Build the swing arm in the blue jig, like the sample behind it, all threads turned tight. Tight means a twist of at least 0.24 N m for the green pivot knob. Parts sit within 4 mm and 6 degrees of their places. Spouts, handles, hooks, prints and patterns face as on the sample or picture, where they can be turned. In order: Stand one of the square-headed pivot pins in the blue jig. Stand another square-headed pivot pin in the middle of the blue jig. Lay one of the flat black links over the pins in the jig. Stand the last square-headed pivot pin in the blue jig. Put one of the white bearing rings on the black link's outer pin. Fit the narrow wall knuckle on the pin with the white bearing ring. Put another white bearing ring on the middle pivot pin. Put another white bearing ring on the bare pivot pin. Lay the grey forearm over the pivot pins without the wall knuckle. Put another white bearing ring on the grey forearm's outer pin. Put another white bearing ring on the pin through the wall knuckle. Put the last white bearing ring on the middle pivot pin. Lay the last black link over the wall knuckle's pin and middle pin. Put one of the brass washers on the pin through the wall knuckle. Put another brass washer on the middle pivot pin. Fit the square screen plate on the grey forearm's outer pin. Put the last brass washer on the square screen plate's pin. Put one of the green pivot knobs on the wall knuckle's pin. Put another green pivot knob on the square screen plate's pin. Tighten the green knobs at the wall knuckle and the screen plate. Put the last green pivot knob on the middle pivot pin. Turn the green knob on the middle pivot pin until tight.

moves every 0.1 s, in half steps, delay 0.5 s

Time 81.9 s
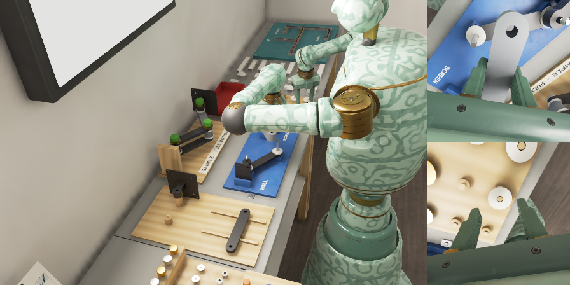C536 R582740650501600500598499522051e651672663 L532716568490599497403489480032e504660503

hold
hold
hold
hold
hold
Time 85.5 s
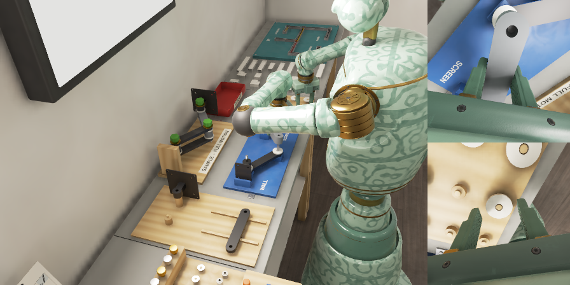C536 R582746650502600500598498522051e651675661 L538730578491600498403490478032e512671515

L501522499500500500500
R500500500 L501512499
L500504500
hold
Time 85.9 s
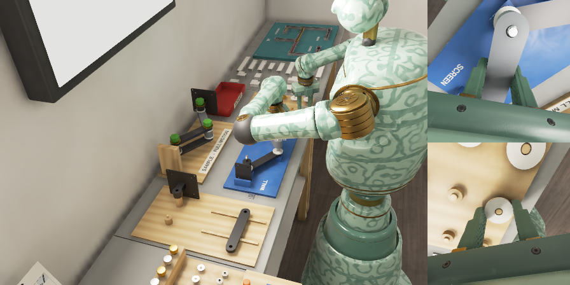C536 R582749650502600500598498522037e651678660 L538735578500600500403500478032e512676512

hold
R500488500 L501500499500500500516
R500474500
R496458496499500499500
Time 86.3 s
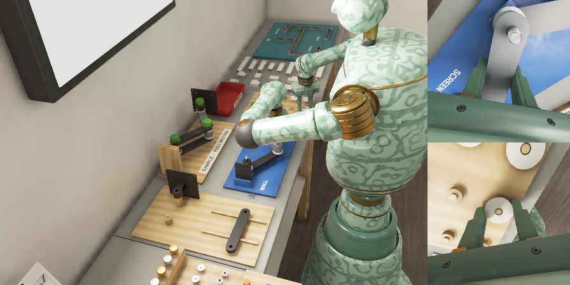C536 R582749650502600500598498522037e651678660 L538739578500600500403500477032e513680511

R489450486 L499498499
R470440468496500498500 L500488500
R452434449494500497500 L500474500
R437436433493500496500 L500460500
R430446426492500497500 L499452499
